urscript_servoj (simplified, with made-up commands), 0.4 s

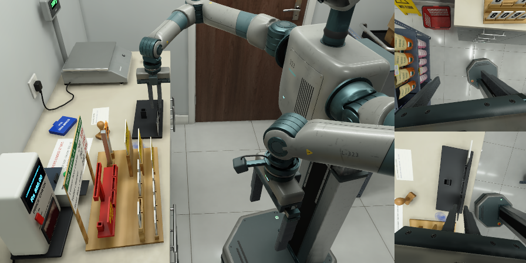R joints 90 66 -97 114 -93 84 -31, 524 -388 132, 0 0 -100, -98 19 0, 20. L joints -18 122 23 138 112 -70 55, 385 352 285, 0 0 -100, 0 -100 0, 128. Torso joints 821. Base. Camera 674 746 937, -21 -73 -64, -96 27 1
right: servoj([1.5706, 1.1465, -1.6961, 1.9909, -1.6230, 1.4581, -0.5340])
right: rq_move(215)
left: servoj([-0.3218, 2.1229, 0.4047, 2.4008, 1.9592, -1.2135, 0.9615])
left: rq_move(0)
set_torso([0.821])
set_base([0.000, 0.000, 0.0000])

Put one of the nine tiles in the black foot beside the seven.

right: servoj([1.5606, 0.8852, -1.6768, 1.9807, -1.6230, 1.4680, -0.2987])
left: servoj([-0.3205, 2.1215, 0.4043, 2.4011, 1.9594, -1.2141, 0.9609])
set_base([0.000, 0.000, 0.0004])
